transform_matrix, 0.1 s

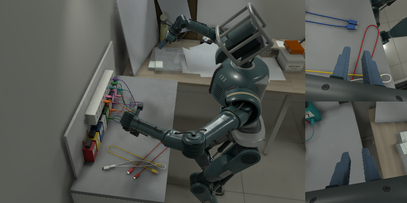R 461 -408 260, 57 -1 -82, 0 -100 1, 22. L 463 235 153, -26 -51 -82, -90 44 2, 22. Base. Camera 318 1189 1175, 9 -75 -65, -99 -13 2
right matrix: 0.820 -0.001 0.572 0.461 0.004 -1.000 -0.008 -0.408 0.572 0.008 -0.820 0.260; gripper: 0.022
left matrix: -0.351 -0.899 -0.263 0.463 -0.741 0.438 -0.508 0.235 0.572 0.016 -0.820 0.153; gripper: 0.022
base: 0.000 0.000 0.000

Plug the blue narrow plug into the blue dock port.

right matrix: 0.820 -0.001 0.572 0.461 0.004 -1.000 -0.007 -0.409 0.572 0.008 -0.820 0.260
left matrix: -0.469 -0.814 -0.343 0.463 -0.673 0.581 -0.458 0.221 0.572 0.015 -0.820 0.146
